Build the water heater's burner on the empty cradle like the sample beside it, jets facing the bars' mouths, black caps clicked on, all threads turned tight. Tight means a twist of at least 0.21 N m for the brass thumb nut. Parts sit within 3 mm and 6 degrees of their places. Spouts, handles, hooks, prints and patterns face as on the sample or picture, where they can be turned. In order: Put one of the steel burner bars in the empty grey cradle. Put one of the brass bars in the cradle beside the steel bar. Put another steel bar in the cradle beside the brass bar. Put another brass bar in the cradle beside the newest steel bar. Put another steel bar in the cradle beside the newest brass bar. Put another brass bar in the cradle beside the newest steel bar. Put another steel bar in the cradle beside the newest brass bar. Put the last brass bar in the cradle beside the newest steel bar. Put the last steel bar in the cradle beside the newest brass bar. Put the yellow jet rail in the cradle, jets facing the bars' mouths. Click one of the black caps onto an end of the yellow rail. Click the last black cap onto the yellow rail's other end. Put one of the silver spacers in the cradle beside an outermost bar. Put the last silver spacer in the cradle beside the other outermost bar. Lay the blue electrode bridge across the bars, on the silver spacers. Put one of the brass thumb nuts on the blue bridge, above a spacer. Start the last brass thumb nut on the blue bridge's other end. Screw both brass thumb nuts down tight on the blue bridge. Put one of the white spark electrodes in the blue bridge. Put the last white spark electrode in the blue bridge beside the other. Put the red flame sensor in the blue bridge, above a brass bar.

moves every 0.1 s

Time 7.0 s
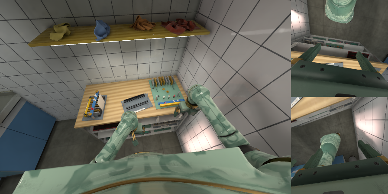C552 R561640327500600500599500510110e593603264 L480661299499600499401499489110e444613238

hold
B501500500
B504500501
B507501501
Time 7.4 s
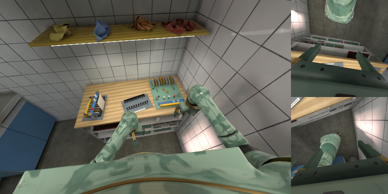C552 R561640327500600500599500510110e593603264 L480661300499600499401499489110e444613238

B511501501
B514501502
B517502503
B520502503
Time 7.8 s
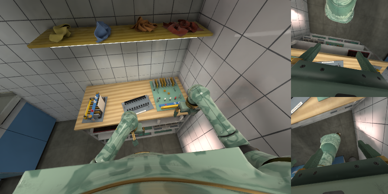C552 R561640327500600500599500510110e593603264 L480661299499600499401499489110e444613238

B524502503
B526502504
R500500501 L500500501 B528503504
B530503504
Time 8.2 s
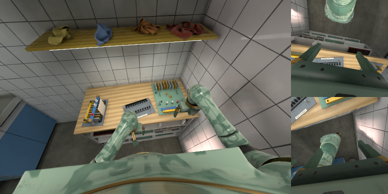C552 R561640327500600500599500510110e594603262 L480661299499600499401499489110e444613236

B531503504
B532503505
B533503505
B534503505
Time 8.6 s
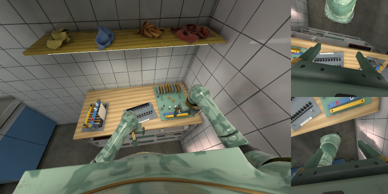C552 R561640327500600500599500510110e594603262 L480661299499600499401499489110e445613236

B533503505
B533503505
B532503505
B531502504
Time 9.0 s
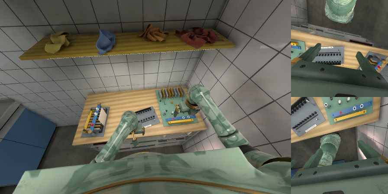C552 R561640327500600500599500510110e593603264 L480661299499600499401499489110e444613238

B529502504
B527503504
B525503504
B523502503
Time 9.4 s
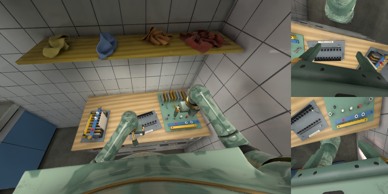C552 R561640327500600500599500510110e594603262 L480661299499600499401499489110e445613237

B520501503
B516501502
B513501502
B510501501
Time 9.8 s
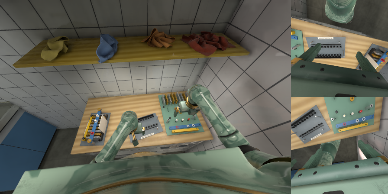C552 R561640327500600500599500510110e593603263 L480661299499600499401499489110e444613237

B506501501
hold
hold
hold
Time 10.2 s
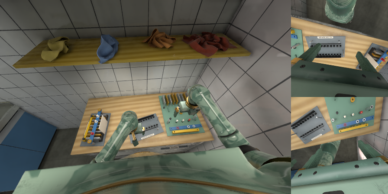C552 R561640327500600500599500510110e594603264 L480661299499600499401499489110e444613238

hold
hold
hold
R499493502500500500460 L494494500500504500500
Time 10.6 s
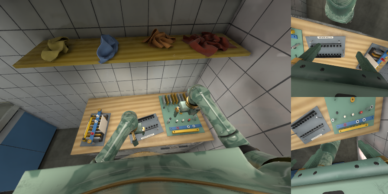C552 R561640327500600500599500510105e594603264 L480661299499600499401499490110e444613238

R499485505500500500460e511490513 L486487499500509500500
R498474510500500500460e525476526 L475476499500517500500
R498467513500500500460e528468533 L468469499500522500500
R499469512500500500461e523469529 L470472499500520501500
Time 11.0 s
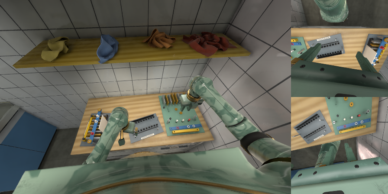C552 R561630331501600501599499510032e601594274 L470651299500600500401500512110e440613236

R499474509e516474523 L477479500500516501500
R499477508 L480482499500514501500
R499478508 L482482500500513500500e493499502
R499477509 L480479501500514500500e447493522
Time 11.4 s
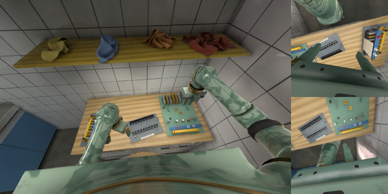C552 R560619335501600501599499510023e606585283 L460642299500600500407500536110e438613236

R498470512e509471522 L468470500500521501500e402476541
R496466514 L455462498499528501500e394458542
R497472511 L450457497498531500500e410447531
R499482506 L452456496498532500500e425443519
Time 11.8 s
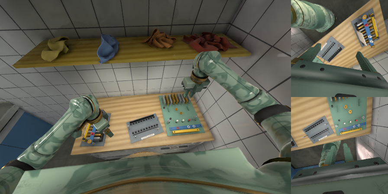C552 R559606340501600501599499510023e609574290 L442625298499600501430499571110e398598250

R502491502 L455455496499532500500e437440509
L455455497499531500500e446439499
L453455499499531500500e457445490
L453456500500531500500
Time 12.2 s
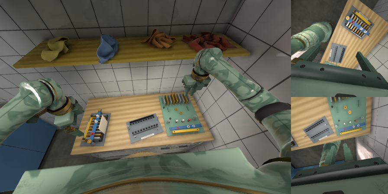C552 R559605341500600501599500510023e609572292 L422605298499600501471499596110e374573250

L457459499500529500500
L463464499500525500500e481464482
L473474499500519501500
L483484500500511501500
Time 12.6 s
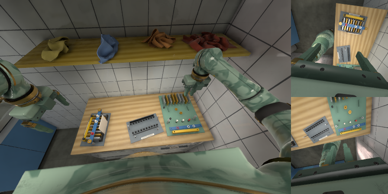C552 R559605341500600501599500510023e609572292 L408592297499600501504499600110e366559243

L492492500500505500500
hold
hold
hold
R500501499 L500501500
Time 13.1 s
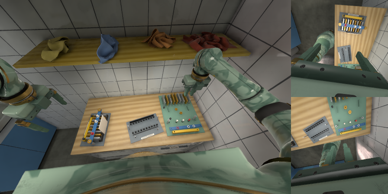C552 R559605341500600501599499510023e609572292 L407590297499600501507499600110e365557242

R500504499e505494502 L500504500e498496500
R500508500e509492503 L500509500e496495499
R501512500e508496503 L500512500e496500499
R500515499e506502502 L500515499e497506499
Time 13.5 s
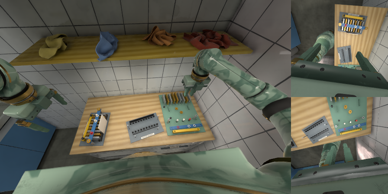C552 R559605341501600501599499510023e612566293 L407591297499600501507499600110e364552241

R500519500e505507502 L500519499e498510499
R500522500e504511502 L500523499e498514499
R500526499e503514501 L500526500500500500500e499516499
R500525499e503515501 L500524500e499516500
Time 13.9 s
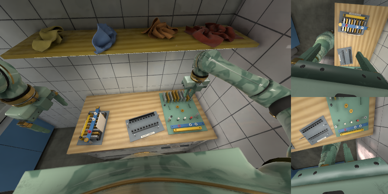C552 R559606340501600501599499510023e613563293 L407592297499600501507499600110e364550240

R501522500e502515501 L500522500e499517500
R500521500e502516502 L500521499e499518500
R500520500e501516502 L500520500e499518500
R500520499e501517502 L500520500e499518501
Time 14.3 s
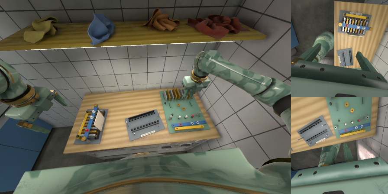C552 R559607340500600501599499510023e614559294 L407592297499600501507499600110e363547240

R500521499499500500500e501517501 L500521500e499519501
R500520500e501516502 L500520500e500519500
R500518500e501516501 L500519499e499517500
R500519499e502516501 L500519499e499517501
